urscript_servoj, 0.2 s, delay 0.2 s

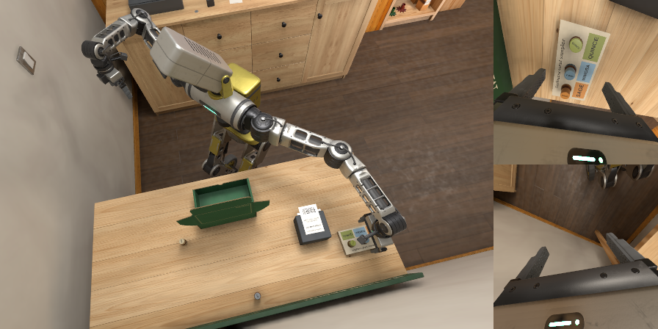R joints 30 113 -4 117 -59 104 -156, 269 -400 265, 0 0 -100, 0 100 0, 110. L joints 93 110 -89 47 86 -92 -101, 82 775 80, 0 0 -100, -61 -79 0, 109. Torso joints 380. Base. Camera 499 559 1132, -31 -30 -90, -64 77 -4
servoj([0.5308, 1.9768, -0.0768, 2.0428, -1.0230, 1.8142, -2.7269]) # right
rq_move(0) # right
servoj([1.6274, 1.9124, -1.5560, 0.8157, 1.5055, -1.6081, -1.7558]) # left
rq_move(3) # left
set_torso([0.380])
set_base([0.000, 0.000, 0.0000])

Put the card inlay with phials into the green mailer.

servoj([0.5317, 1.9766, -0.0775, 2.0429, -1.0232, 1.8143, -2.7271]) # right
servoj([1.6749, 1.9113, -1.6953, 0.8047, 1.5611, -1.5278, -1.7597]) # left
